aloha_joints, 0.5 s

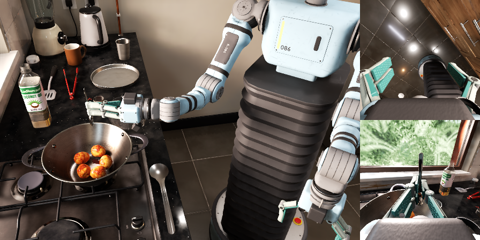R joints 37 5 70 -75 -61 67, 585 -449 249, 49 -87 -2, -87 -49 5, 5. L joints 63 0 41 0 -104 0, 552 212 116, 0 0 -100, 0 -100 0, 120. Torso joints 421. Camera 1098 182 793, -67 -42 -61, -54 84 1
[1.096, -0.001, 0.712, 0.000, -1.809, 0.001, 1.00, 0.641, 0.090, 1.227, -1.302, -1.065, 1.164, 0.04, 0.421]

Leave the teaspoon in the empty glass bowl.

[1.094, -0.001, 0.716, -0.001, -1.811, 0.001, 1.00, 0.525, 0.292, 1.661, -0.662, -1.454, 0.764, 0.00, 0.421]
